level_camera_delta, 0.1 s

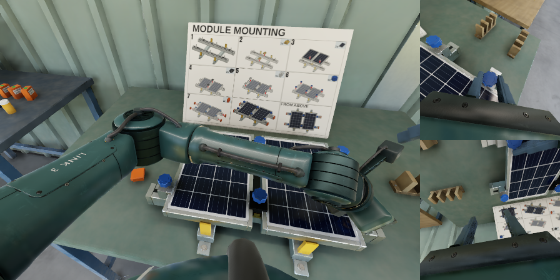R 407 247 270, 8 86 50, -99 1 13, 60. L 315 360 195, 72 67 16, 21 2 -98, 30. Base. Head 8 43. Camera 509, 0 68 73, 100 0 0

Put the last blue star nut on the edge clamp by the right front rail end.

R500500500 L510509496500500499470 B500500500
